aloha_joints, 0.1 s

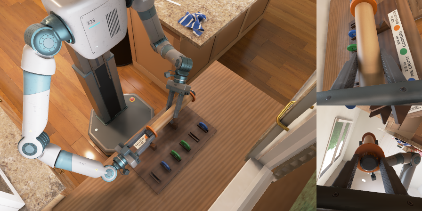R joints 23 44 -53 83 -29 61 50, 488 -120 160, -1 100 1, -96 0 -27, 50. L joints 2 15 -16 124 -134 79 -71, 491 44 156, 34 -68 -64, -88 0 -47, 49. Torso joints 899. Base. Camera 839 -405 1248, -34 35 -87, 72 70 -1
[0.039, 0.256, -0.274, 2.159, -2.333, 1.383, -1.247, 0.38, 0.398, 0.771, -0.934, 1.456, -0.510, 1.064, 0.865, 0.39, 0.899, 0.000, 0.000, 0.000]

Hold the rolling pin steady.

[0.038, 0.257, -0.273, 2.162, -2.331, 1.382, -1.247, 0.30, 0.326, 0.725, -0.792, 1.456, -0.622, 1.107, 0.353, 0.39, 0.899, 0.000, 0.000, 0.000]
